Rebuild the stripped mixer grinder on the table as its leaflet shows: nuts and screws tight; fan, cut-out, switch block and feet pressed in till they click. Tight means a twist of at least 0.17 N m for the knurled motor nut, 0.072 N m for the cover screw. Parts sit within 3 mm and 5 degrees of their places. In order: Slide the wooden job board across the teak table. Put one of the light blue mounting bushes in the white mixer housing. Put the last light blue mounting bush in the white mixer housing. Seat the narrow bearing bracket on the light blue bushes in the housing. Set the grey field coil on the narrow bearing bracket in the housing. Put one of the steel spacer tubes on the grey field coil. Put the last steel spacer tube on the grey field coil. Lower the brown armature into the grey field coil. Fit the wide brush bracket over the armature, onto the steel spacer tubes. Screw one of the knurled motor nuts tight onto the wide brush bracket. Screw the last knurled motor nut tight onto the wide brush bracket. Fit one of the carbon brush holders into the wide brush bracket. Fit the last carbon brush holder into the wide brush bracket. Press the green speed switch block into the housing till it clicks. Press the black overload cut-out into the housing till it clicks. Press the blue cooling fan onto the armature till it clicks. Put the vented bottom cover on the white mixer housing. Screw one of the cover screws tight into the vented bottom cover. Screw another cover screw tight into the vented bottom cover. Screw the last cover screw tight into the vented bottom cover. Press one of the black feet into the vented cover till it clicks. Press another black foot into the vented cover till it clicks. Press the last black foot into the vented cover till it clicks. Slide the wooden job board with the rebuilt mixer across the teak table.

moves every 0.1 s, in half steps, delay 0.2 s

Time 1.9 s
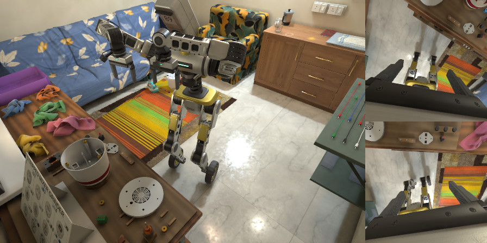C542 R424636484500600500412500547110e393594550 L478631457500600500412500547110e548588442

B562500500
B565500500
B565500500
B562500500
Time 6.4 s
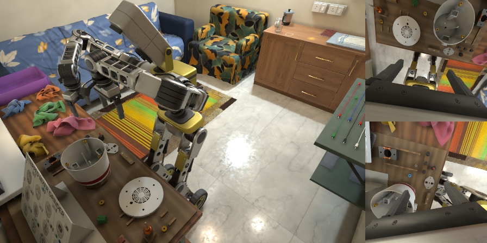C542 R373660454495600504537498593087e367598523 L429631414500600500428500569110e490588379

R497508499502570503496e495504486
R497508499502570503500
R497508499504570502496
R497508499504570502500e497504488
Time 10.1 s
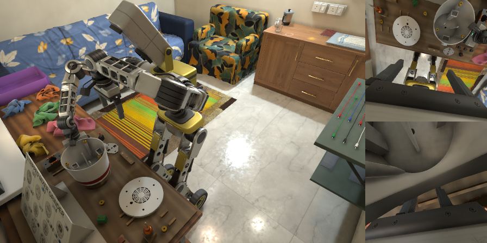C542 R365719427516597480422500437045e358628500 L429631414500600500428500569110e490588379

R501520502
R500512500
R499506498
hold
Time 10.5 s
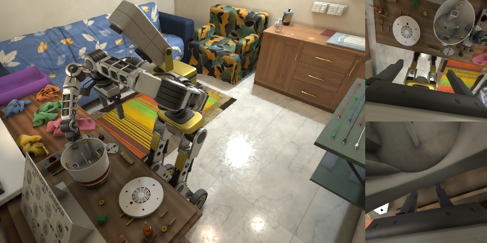C542 R365725428516597480422500437045e358632499 L429631414500600500428500569110e490588379

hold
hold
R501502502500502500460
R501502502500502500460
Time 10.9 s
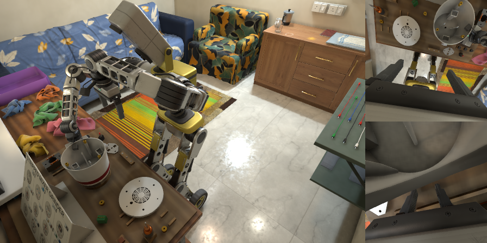C542 R365726427516597480422500437045e358632498 L429631414500600500428500569110e490588379

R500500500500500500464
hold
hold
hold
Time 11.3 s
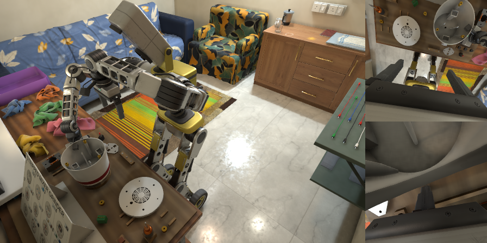C542 R365726428516597479422500438000e358632499 L429631414500600500428500569110e490588379

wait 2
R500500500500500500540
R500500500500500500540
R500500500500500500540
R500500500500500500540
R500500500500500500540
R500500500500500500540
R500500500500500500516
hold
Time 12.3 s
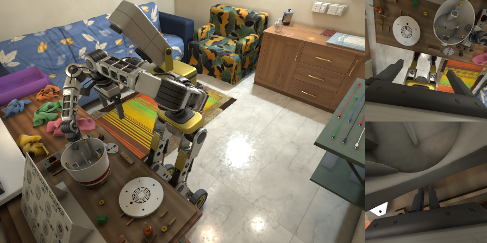C542 R365726428516597479422500438028e358632498 L429631414500600500428500569110e490588379

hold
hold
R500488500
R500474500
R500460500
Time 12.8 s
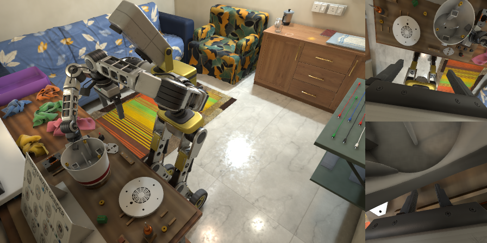C542 R365726428516597480422500438044e358631499 L429631414500600500428500569110e490588379

R500452500
R500454500
R500462500
R500472500
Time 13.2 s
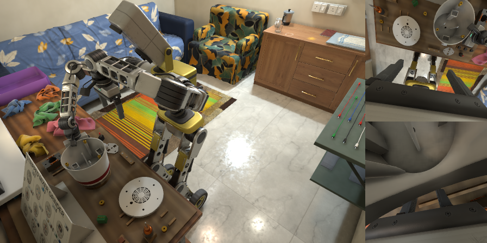C542 R365718428516597479422499438044e358628501 L429631414500600500428500569110e490588379

R500482500
R500490500
hold
hold
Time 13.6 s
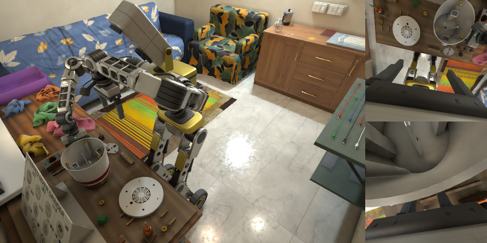C542 R365712428516597479422499438044e358625503 L429631414500600500428500569110e490588379

hold
R506506523505496504500 L511518488500500500495
R511512548511492509500e498502518 L521538474500500500487
R517518574517490515500e497510534 L533558460
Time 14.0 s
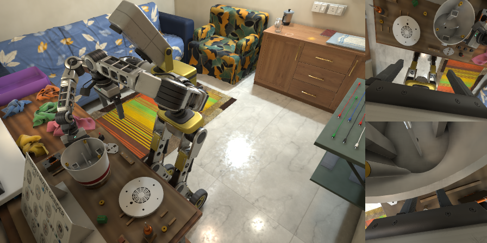C542 R365711428516597480422500437044e358625503 L429631414500600500428500569110e490588379

R521522587520488518497e497518541 L539570451500500500492
R519522584519488516500e498518543 L541578447
R515520567516490513500e499520530 L543578446500500500491
R509520542511492509500e499520513 L543578446
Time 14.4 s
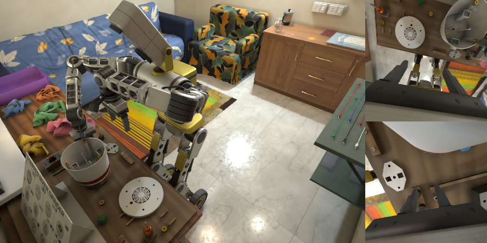C542 R370716446505600494428500431041e358627512 L437647404500600500428500569089e501597370

R506522523506496505500 L543576446500500500492
R501516509 L543578446
L543578446500500500491
L543578446
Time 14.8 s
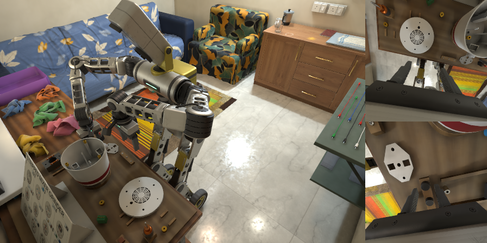C542 R371720452500600500431500428041e357630514 L445661393500600500428499569072e510604365

L543578446499500498492
L543576446
R500500500 L544576448500500500491
L544578448
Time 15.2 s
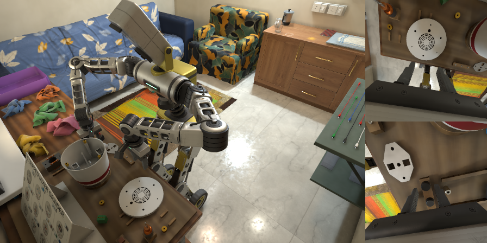C542 R371720452500600500431500428041e357630514 L454678382500600500428500569055e522615362

L543578446498500501492
L543576446
L543576446499500498491
L543578446
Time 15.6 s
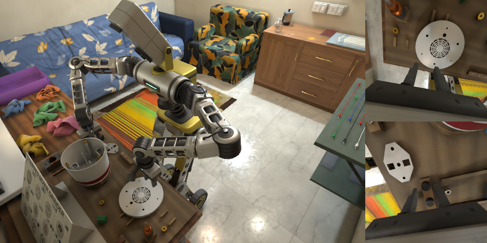C542 R371720452500600500431500428041e357630514 L464695370499600500428499569038e533625363

L541576447500500500495e523518509
L537566455
L528552464498500501500
L517542476
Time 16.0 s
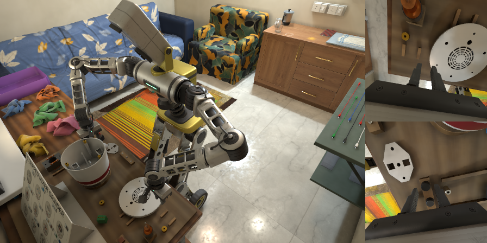C542 R371720452500600500430500428041e357630514 L473711359500600501428500569024e539630365

L509532489
L502518496
hold
hold
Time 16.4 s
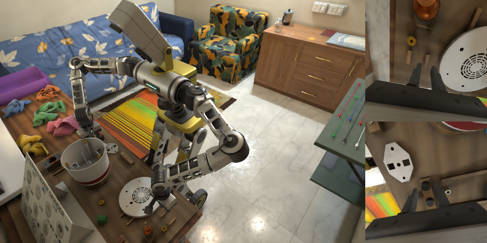C542 R371720452500600500431500428041e357630514 L476720355500600500428500569024e540633365

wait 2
R500512500 L500512500
R500526500 L501524502
R500530500e499524496 L499530503
R501526502500498500500e500526500 L499526503e488506496
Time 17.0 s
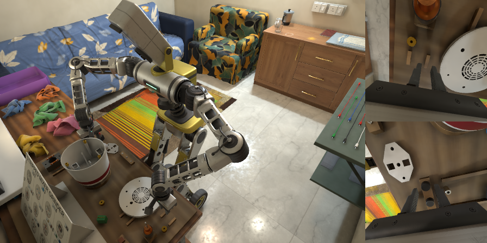C542 R371721452500600500431500428041e357631514 L476721355500600500428500569024e540633365

R499520503e500516500 L500520500
R498512501e501506497 L499512498
R500508500e501506497
Re500500500
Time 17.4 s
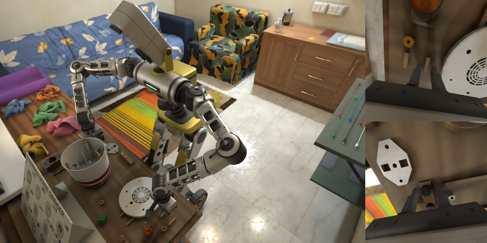C542 R371726453500600500431500427041e357635513 L476726355500600500428500569024e538635364

hold
R500498500500500500460 L501500502500500500476
hold
R500500500
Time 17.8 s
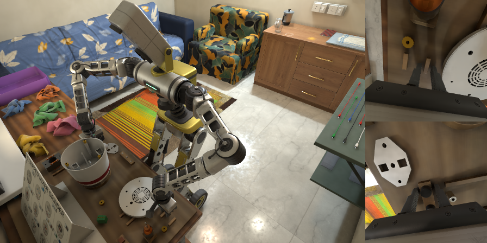C542 R371727452500600500431500427041e357635513 L476727355500600500428500569024e538635364

L500500500
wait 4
R507500495 L504500495
R510500490 L509500492
L510500490
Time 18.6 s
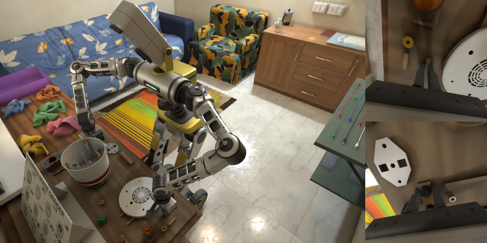C542 R371727452500600500431500428028e357635513 L476727355500600500428500569010e538635364

hold
R510500490 L510500490
hold
L509500492 B499500501
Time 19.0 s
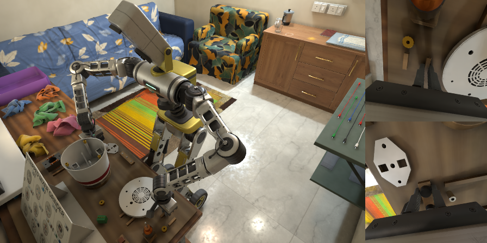C542 R371727452500600500431500428028e357635512 L476727355499600500428499569010e538635364

B492500500
B479500500
R513500498 B464500500
B451500500
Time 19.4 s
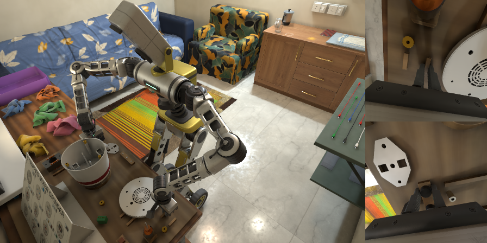C542 R372727452499600501431500428028e358635513 L477727355499600500428499569010e539635365

B443500499
B440500499
B442500500
B448500500
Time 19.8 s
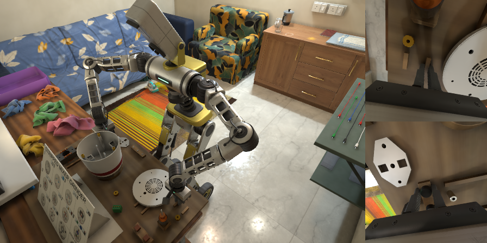C542 R390727469499600499431499428028e376635530 L495727372499600499428500569010e557635384

B458500500
B472500499
B488500499
hold
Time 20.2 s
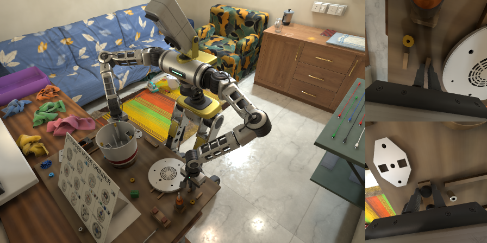C542 R403727483499600499431499428028e389636544 L508727386499600499428500569010e570635397

hold
R499500498500500500513 L499500498500500500513 B499500500
hold
hold
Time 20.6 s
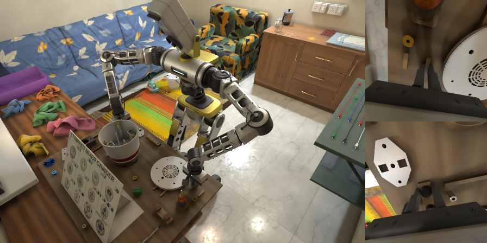C542 R404727484499600499431499428028e389635545 L509727387499600499428500569010e570635398

hold
hold
hold
L500500500
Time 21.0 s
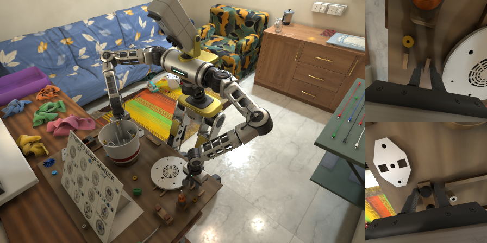C542 R404727484499600499431499428041e389636545 L509727387499600499428500569023e571635398

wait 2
R500476500 L500476500
R498450501 L499450503
R497434507 L500434510
R497430517 L499432520
R496416522 L498420528
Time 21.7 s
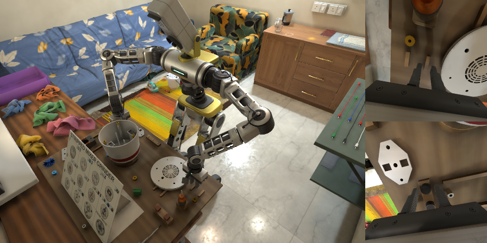C542 R404722484499600499431499428041e389633547 L509722387499600499428500569023e573634399

R494402526e509460552 L498408533
R495394528e512460550 L498400536
R495394528e514468549 L498402536502500499500
R493396532e516476547 L499414530
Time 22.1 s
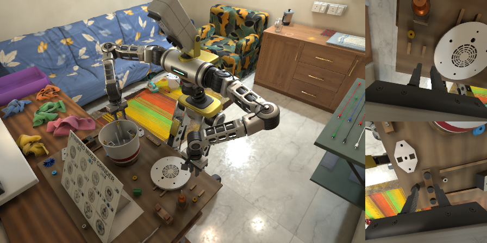C542 R403704488499600499431499428041e391626556 L509705393499600499428500569023e578631401

R490398538e518480551 L498430526
R487410555 L498450518
R484428572502500499500 L499466513502500499500
R479460590 L499482506
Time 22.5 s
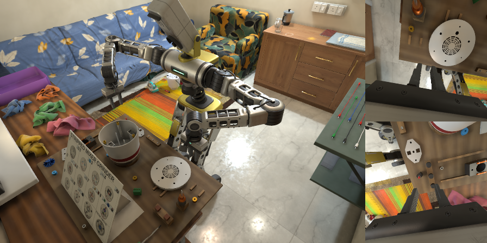C542 R401682495499600499431499428041e394621568 L508686399499600499428500569023e581627403

R477486598
R479500592
R483502577
R487502555
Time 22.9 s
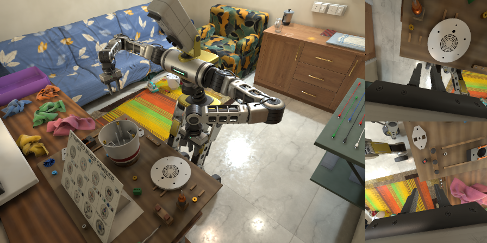C542 R397672513500600499431499428041e402626585 L508682401500600500428500569023e581626403

R490500538
R494500519 L500500500
R497500507
hold
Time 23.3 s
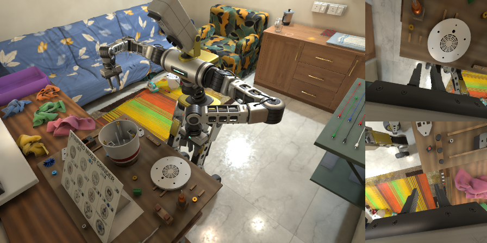C542 R394672526500600499431499428041e409634595 L508682401500600500428500569023e581626403

hold
B500500502
B500500506
B500500513
B500500520
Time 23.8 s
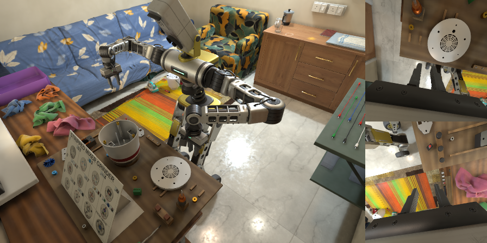C542 R394672527500600500431499428041e409634595 L508682401500600500428500569023e581626403

B500500527
B500500533
L503500501 B500500540
R501500497 B500500546
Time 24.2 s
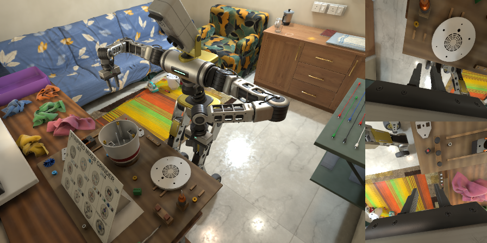C542 R393672520500600500435499424041e405634590 L515682401500600500424500565023e587626407

B500500551
B500500557
B500500562
B500500567
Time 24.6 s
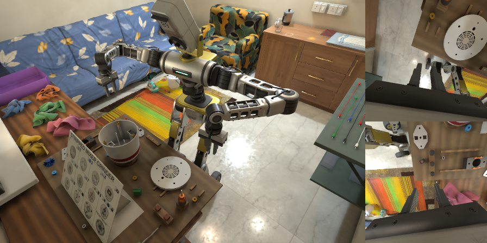C542 R394672504500600500446499416041e396634574 L530682402500600500416500554023e601626418

B500500571
B500500575
B500500578
B500500580
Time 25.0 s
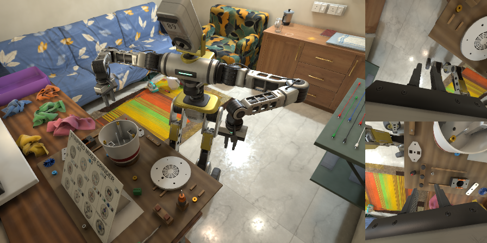C542 R398672481500600500463500407041e387634550 L552682408500600500407500537023e618626437

B500500582
L501500502 B500500584
B500500586
R502500499 B500500587
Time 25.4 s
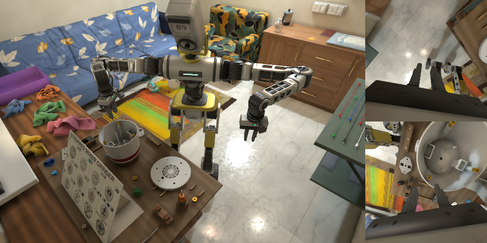C542 R410672455500600500486500401041e382634519 L576682420500600500401500514023e634626464

B500500586
R500500500 B500500585
B500500584
B500500582
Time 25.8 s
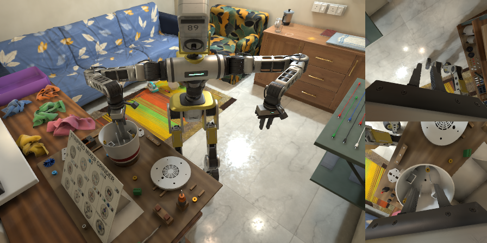C542 R429672430500600500512500401041e385633486 L599682440500600500401500488023e643626497

B500500580
B500500577
B500500574
B500500570
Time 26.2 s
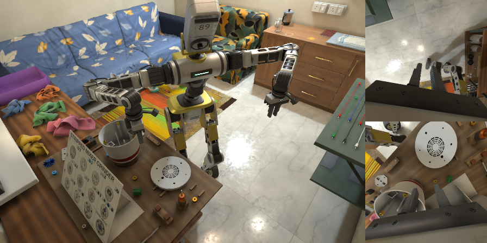C542 R455672411500600500539500408041e400633449 L616682466500600499408500461023e642626537

B500500566
B500500561
R498500501 L501500497 B500500555
B500500550
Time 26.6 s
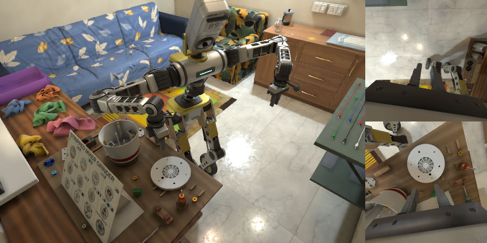C542 R475672402500600500555500416041e411633432 L623682486500600499416500445023e637626557

B500500544
B500500538
B500500532
B500500525
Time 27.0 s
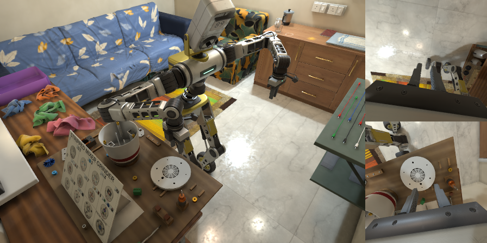C542 R492672398500600500567500426041e425634418 L626682502500600499426500433023e629626575

B500500518
R497500499 B500500511
L499500498 B500500505
hold
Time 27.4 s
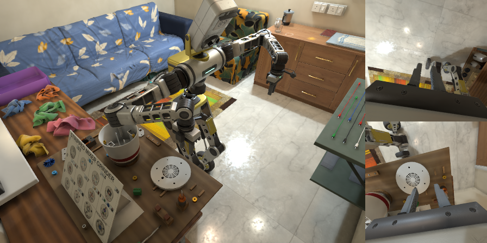C542 R502672396500600500573499431041e433634411 L627682511500600500431500427023e624626584

hold
hold
hold
B497500500
